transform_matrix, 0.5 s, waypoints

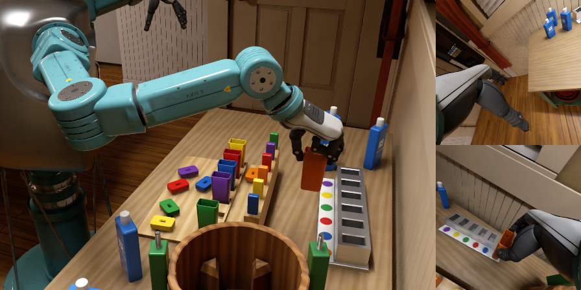R 545 -589 227, 16 28 -95, 86 -50 0, 23, tips 16 20 124, 15 72 125, 6 45 63. L 398 173 304, 0 0 -100, -100 0 0, 96, tips 15 12 123, 21 -106 124, 4 -106 125. Base. Camera 184 -1203 628, 24 84 -48, 96 -27 0
right matrix: 0.477 0.865 0.158 0.545 0.818 -0.502 0.279 -0.589 0.321 -0.004 -0.947 0.227; gripper: 0.023; thumb: 0.016 0.020 0.124; index: 0.015 0.072 0.125; middle: 0.006 0.045 0.063
left matrix: 0.000 -1.000 0.001 0.398 -1.000 0.000 0.000 0.173 0.000 -0.001 -1.000 0.304; gripper: 0.096; thumb: 0.015 0.012 0.123; index: 0.021 -0.106 0.124; middle: 0.004 -0.106 0.125
base: 0.000 0.000 0.000

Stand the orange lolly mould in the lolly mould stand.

right matrix: 0.475 0.865 0.163 0.621 0.823 -0.502 0.266 -0.644 0.312 0.008 -0.950 0.184; gripper: 0.008; thumb: 0.017 0.035 0.121; index: 0.017 0.058 0.122; middle: 0.006 0.044 0.063
left matrix: 0.000 -1.000 0.000 0.398 -1.000 0.000 0.000 0.173 0.000 0.000 -1.000 0.304
